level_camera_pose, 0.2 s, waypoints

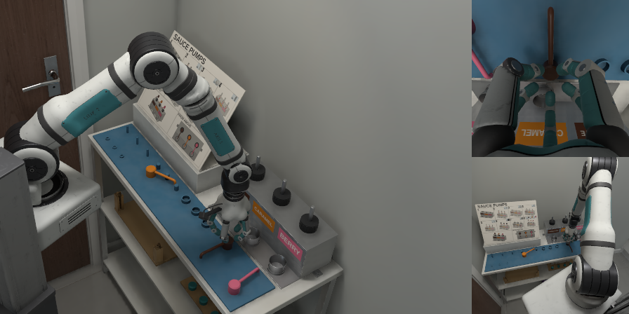R 94 1259 1167, 0 100 0, 30 0 95, 40, tips 0 -28 146, 27 -9 147, 16 22 146, -16 22 146, -27 -9 146. Base. Camera 1330, 6 64 77, 100 -9 0
R524815542500600500530500595040t500500500i500500500m500500500r500500500l500500500 B500500500

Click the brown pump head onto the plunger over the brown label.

R524820542500600500530500596040t500501500
